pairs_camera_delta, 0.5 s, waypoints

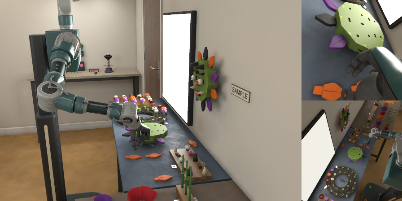R -62 209 1302, 0 96 28, 41 -26 87, 31, tips 15 24 125, 24 70 126, 6 70 125, -10 40 66, -21 40 59. Base. Camera 626, -1 -96 -28

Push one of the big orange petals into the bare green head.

position x=-14 y=+30 z=-4 rotation rx=+0.0 ry=-18.3 rz=-5.8 grip=+31 thumb thumb_x=+0 thumb_y=-16 thumb_z=+0 index index_x=+0 index_y=+15 index_z=+0 middle middle_x=+0 middle_y=+15 middle_z=+0 ring ring_x=+0 ring_y=+1 ring_z=+0 little little_x=+0 little_y=-1 little_z=+1 | base forward=+0 left=+0 turn_left=+0.0
